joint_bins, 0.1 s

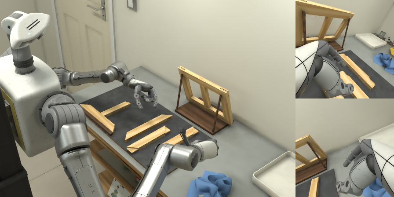R joints -17 54 14 132 51 -46 77, 520 -423 180, 43 70 -57, 85 -53 0, 26, tips 14 21 134, 16 80 135, 7 47 80, -11 43 71. L joints 37 34 -44 117 58 -50 60, 556 -56 141, -34 -71 -62, -90 43 0, 29, tips 13 -19 134, 16 -82 135, 7 -47 81, -11 -43 71. Torso joints 664. Base. Camera -292 -1088 1089, 53 64 -56, 77 -63 0

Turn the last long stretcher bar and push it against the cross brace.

128 128 128 128 128 128 128 66 128 128 128 128 128 128 128 128 128 128 128 128 134 130 127 122 147 130 112 85 128 128 128 128 128 128 128 128 128 128 128 128 128 128 128 128
